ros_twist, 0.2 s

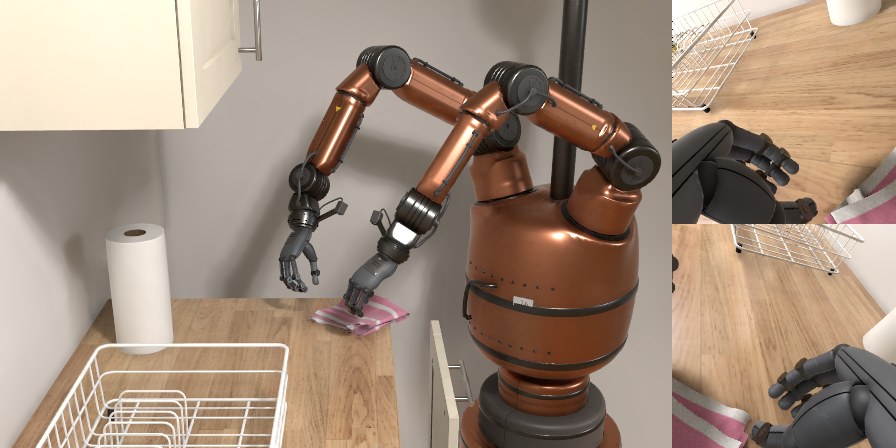R 573 -214 989, -13 35 -93, 99 4 -12, 22, tips 13 22 104, 18 57 106, 3 57 105, -11 57 102. L 574 -65 993, -13 -34 -93, -99 -1 14, 22, tips 13 -22 104, 18 -57 105, 3 -57 105, -11 -57 102. Camera 1668 1024 1694, -65 -68 -33, -72 69 -1

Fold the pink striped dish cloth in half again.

right_twist: {linear: {x: -0.047, y: -0.030, z: 0.003}, angular: {x: 0.04, y: -0.40, z: 0.36}}
right_gripper: {position: 0.024}
right_thumb: {thumb_x: 0.000, thumb_y: -0.006, thumb_z: 0.000}
right_index: {index_x: 0.000, index_y: 0.005, index_z: 0.000}
right_middle: {middle_x: 0.000, middle_y: 0.000, middle_z: 0.000}
right_ring: {ring_x: 0.000, ring_y: 0.000, ring_z: 0.000}
left_twist: {linear: {x: 0.000, y: 0.000, z: 0.000}, angular: {x: 0.00, y: 0.00, z: 0.00}}
left_gripper: {position: 0.023}
left_thumb: {thumb_x: 0.000, thumb_y: 0.000, thumb_z: 0.000}
left_index: {index_x: 0.000, index_y: 0.000, index_z: 0.000}
left_middle: {middle_x: 0.000, middle_y: 0.000, middle_z: 0.000}
left_ring: {ring_x: 0.000, ring_y: 0.000, ring_z: 0.000}
